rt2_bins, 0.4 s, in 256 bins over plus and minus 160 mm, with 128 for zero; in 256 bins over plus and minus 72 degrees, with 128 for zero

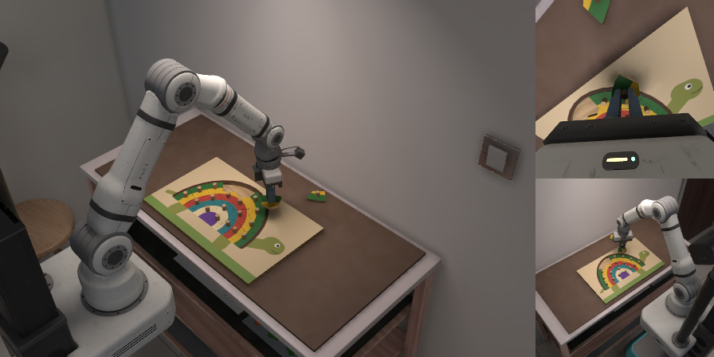R 574 -23 878, 0 -1 -100, -51 -86 1, 11. Base. Camera -346 -1012 2068, 52 57 -64, 72 -70 -3

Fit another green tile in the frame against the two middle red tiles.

0 128 202 127 129 128 85 254 128 128 128
